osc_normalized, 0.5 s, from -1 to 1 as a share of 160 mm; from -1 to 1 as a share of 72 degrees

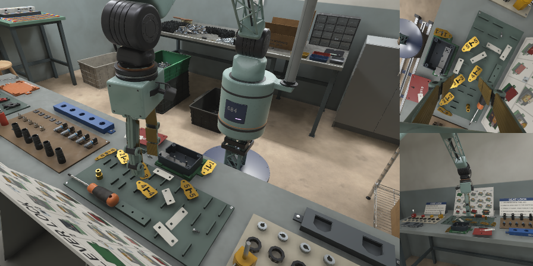R 872 42 950, -1 -1 -100, 96 28 -1, 80. Base. Camera 1243 420 1386, -72 -41 -56, -52 85 5

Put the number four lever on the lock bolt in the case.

[0.150, 0.062, -0.004, 0.000, 0.004, 0.592, 0.10, 0.000, 0.000, 0.000]
